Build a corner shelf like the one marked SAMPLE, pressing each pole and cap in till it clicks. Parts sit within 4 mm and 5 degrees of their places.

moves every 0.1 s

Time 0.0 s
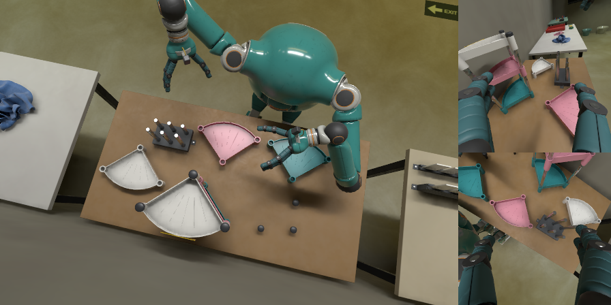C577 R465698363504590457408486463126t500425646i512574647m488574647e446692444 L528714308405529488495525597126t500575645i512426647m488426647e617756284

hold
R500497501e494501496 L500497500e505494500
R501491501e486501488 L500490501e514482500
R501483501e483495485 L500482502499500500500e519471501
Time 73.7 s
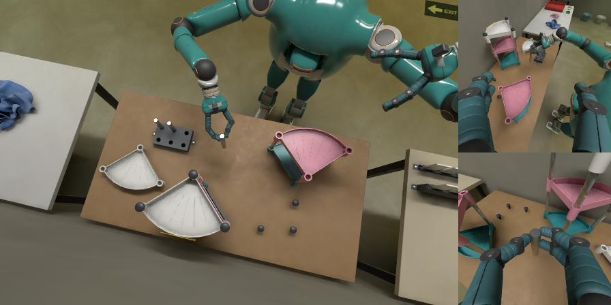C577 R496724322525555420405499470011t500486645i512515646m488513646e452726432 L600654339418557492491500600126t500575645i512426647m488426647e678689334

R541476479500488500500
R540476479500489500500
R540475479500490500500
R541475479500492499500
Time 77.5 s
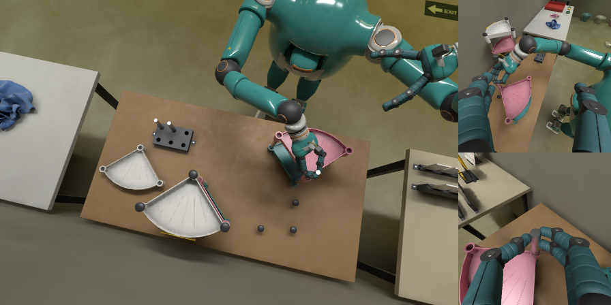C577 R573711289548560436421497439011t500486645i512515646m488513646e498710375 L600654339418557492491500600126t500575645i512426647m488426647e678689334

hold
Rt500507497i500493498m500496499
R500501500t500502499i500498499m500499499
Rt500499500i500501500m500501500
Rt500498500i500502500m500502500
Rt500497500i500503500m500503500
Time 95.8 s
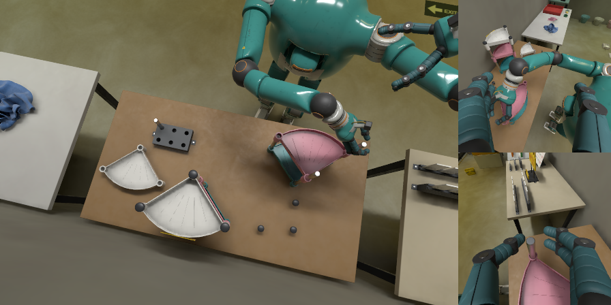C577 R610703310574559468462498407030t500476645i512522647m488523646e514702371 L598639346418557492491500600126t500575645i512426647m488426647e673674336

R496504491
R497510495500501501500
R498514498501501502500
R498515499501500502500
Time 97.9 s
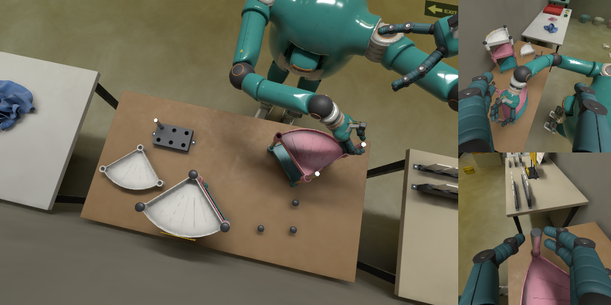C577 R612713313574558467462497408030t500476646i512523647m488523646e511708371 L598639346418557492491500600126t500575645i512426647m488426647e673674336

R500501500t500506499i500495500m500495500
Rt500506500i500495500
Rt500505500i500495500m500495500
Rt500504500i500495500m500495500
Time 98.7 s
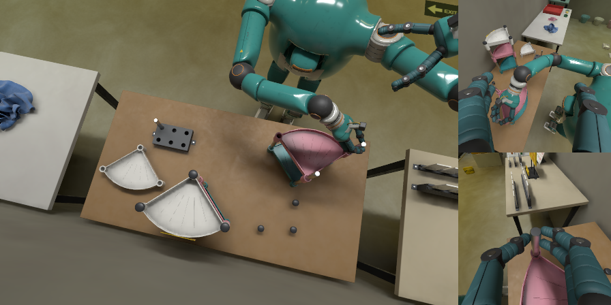C577 R612713313574558467462497408014t500485646i512517647m488514647e511708371 L598639346419557492491500600126t500575645i512426647m488426647e673674336

Rt500507496i500491497m500494497
R501497500t500510495m500494496
R501494500m500494497
R500494501i500493498m500493498
Rt500509497i500492498
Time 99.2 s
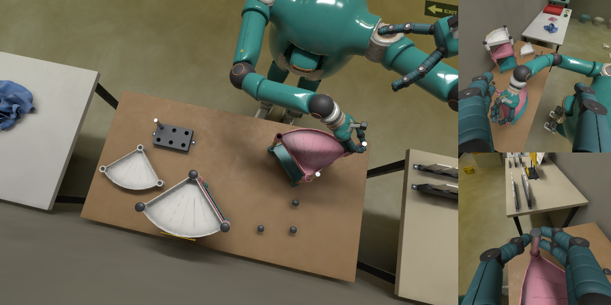C577 R612711313574558467462497408011t500486645i512515647m488514646e511707371 L598639346418557492491500600126t500575645i512426647m488426647e673674336

hold
Ri500491497m500492497
Rt500510496
hold
R500501500t500508497i500493498m500494498
R500504500t500503499i500498499m500498499
R500506500t500499500i500501500m500501500
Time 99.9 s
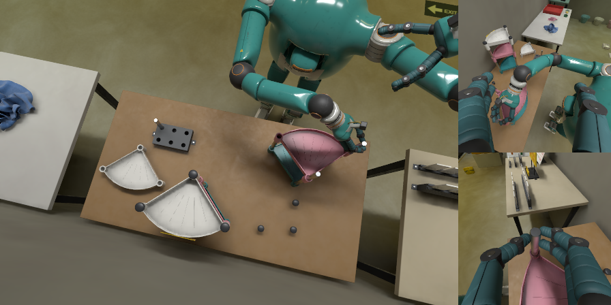C577 R612712313574558467462497408012t500486645i512516647m488514646e511707371 L598639346418557492491500600126t500575645i512426647m488426647e673674336

Rt500498500i500502500m500502500
Rt500497500i500503500m500503500
R497493501t500496500i500504500m500505500
R493485502t500488500i500511500m500512500
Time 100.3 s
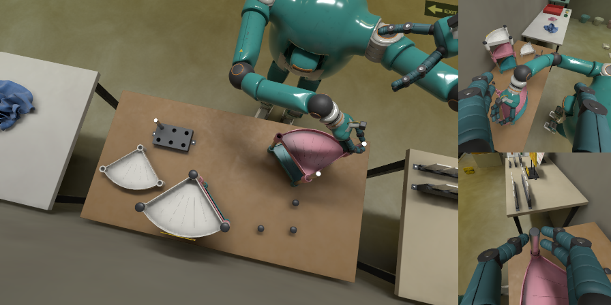C577 R611711313574558467461497408020t500481646i512519647m488517646e511707371 L598639346419557492491500600126t500575645i512426647m488426647e673674336

R491483504t500487500i500512500m500513500
R488486506m500511500
R479490509
R470495512t500498500
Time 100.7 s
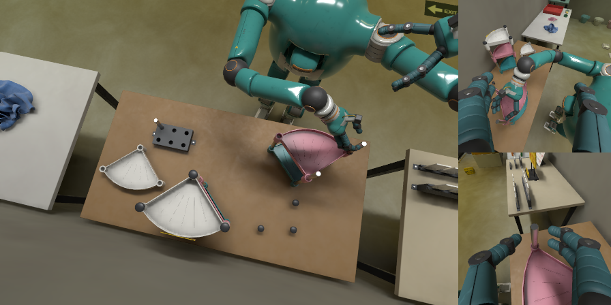C577 R603705316574558467461497408043t500470646i512530647m488529647e505705373 L598639346418557492491500600126t500575645i512426647m488426647e673674336

R460499516501501500500
R453500520e460512518
R450501521500501500500
R451502521500502500500
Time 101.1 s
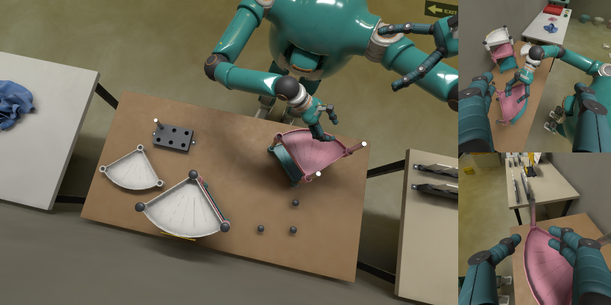C577 R583705324574558465459497409044t500469646i512530647m488530647e488709380 L598639346418557492491500600126t500575645i512426647m488426647e673674336

R451502521501503500500
R450503521501503500500
R450504521500503500500
R450504521500504500500
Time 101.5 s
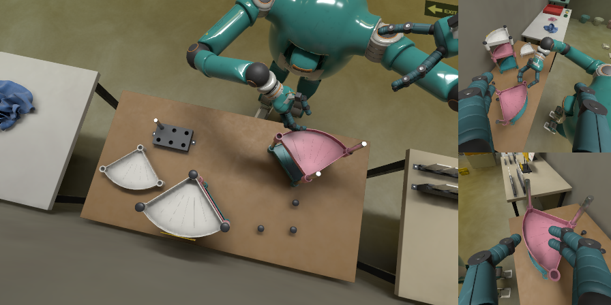C577 R561707333572558461454497411044t500469646i512530647m488530647e471713394 L598639346418557492491500600126t500575645i512426647m488426647e673674336

R450504521501505500500
R451504522501506500500
R451505522500507500500
R450507521500507500500
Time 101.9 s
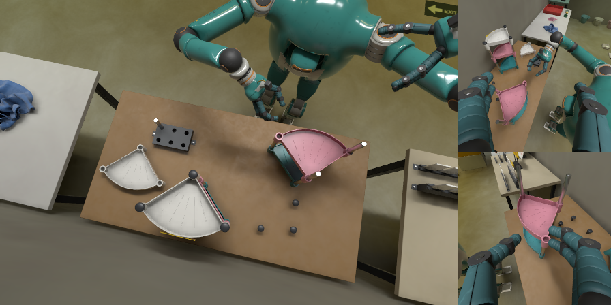C577 R538709342567558454445497416044t500469646i512530647m488530647e458716413 L598639346418557492491500600126t500575645i512426647m488426647e673674336

R451508521500508500500
R452509521500510500500
R452511521500511500500
R452515520500512500500
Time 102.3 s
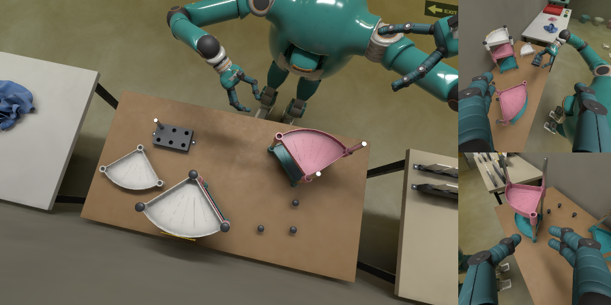C577 R517713351560557444433497426044t500469646i512530647m488530647e450718437 L598639346418557492491500600126t500575645i512426647m488426647e673674336

R453520517500513500500
R453524513500514500500
R454526509500515500500
R454527507501517500500
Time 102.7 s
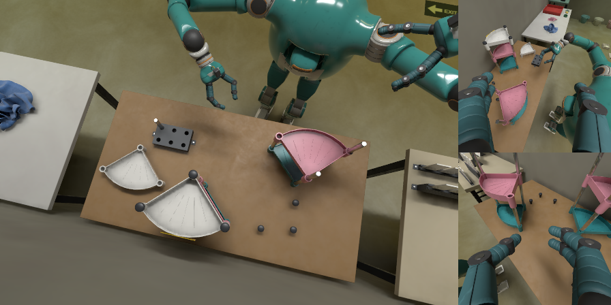C577 R496724356546557432418497442044t500469646i512530647m488530647e449718460 L598639346418557492491500600126t500575645i512426647m488426647e673674336

R454527505501518500500e506506532
R454526504500518500500e506509528
R455524503500518500500
R456523503500519500500
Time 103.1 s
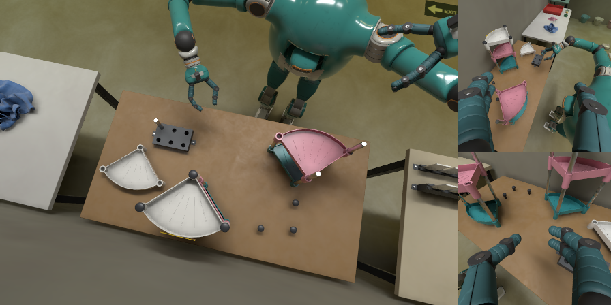C577 R475734357527557422406498466044t500469646i512530647m488530647e451721473 L598640346418557492491500600126t500575645i512426647m488426647e672674336

R457520502500519500500
R458521502500519500500
R459520502500519500500
R458520502500519500500
